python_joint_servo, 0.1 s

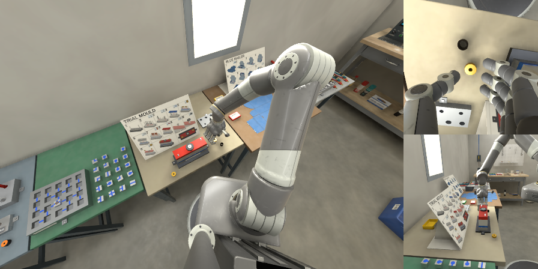R joints 7 42 32 120 -53 35 -86, 487 157 57, 0 0 -100, -70 71 0, 42, tips 0 -33 176, 30 31 178, 0 31 178, -30 31 178. Torso joints 865. Base. Camera 7 168 859, 51 9 -85, 17 -99 0
arm.servo_j([0.129, 0.726, 0.558, 2.094, -0.929, 0.619, -1.507])
arm.gripper.move(0.042)
arm.move_thumb(0.000, -0.033, 0.176)
arm.move_index(0.030, 0.031, 0.178)
arm.move_middle(0.000, 0.031, 0.178)
arm.move_ring(-0.030, 0.031, 0.178)
torso.move(0.865)
base.move(0.000, 0.000, 0.000)

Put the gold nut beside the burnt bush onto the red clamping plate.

arm.servo_j([0.123, 0.733, 0.549, 2.093, -0.934, 0.611, -1.498])
arm.move_thumb(0.000, -0.034, 0.176)
arm.move_index(0.030, 0.032, 0.178)
arm.move_middle(0.000, 0.032, 0.178)
arm.move_ring(-0.030, 0.032, 0.178)
